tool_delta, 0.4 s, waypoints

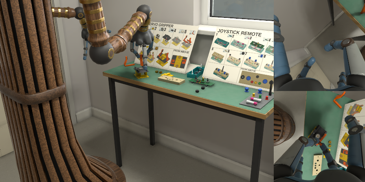R -4 493 1797, -10 92 37, 98 3 20, 9, tips 0 -14 178, 116 0 177, 0 15 179, -116 0 177. L -301 516 2181, 30 88 35, 76 0 -65, 49, tips 0 35 164, 146 0 158, 0 -34 164, -144 0 159. Base. Camera 629, -2 37 93, 100 6 0

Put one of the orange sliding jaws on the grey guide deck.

R481503509504500490491t500507496i500500500m500489494r500500500 L500500500500499500501t500499500i500500500m500500500r498500498 B500500500
